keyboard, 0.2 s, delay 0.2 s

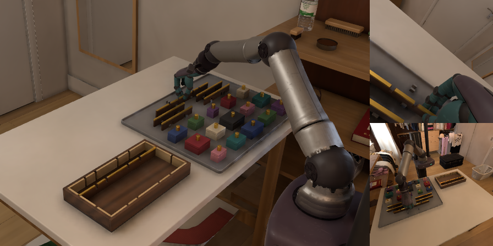R 45 846 1545, 0 100 0, -79 0 61, 1, tips 15 38 124, 24 54 126, 6 54 126, -10 40 64, -21 39 57. Base. Camera 880, 3 53 85, 100 -6 0

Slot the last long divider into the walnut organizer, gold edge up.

> a6 r41 s24 q5 x1 middle 0 -1 -1 ring 0 0 -2 little 0 -1 -1
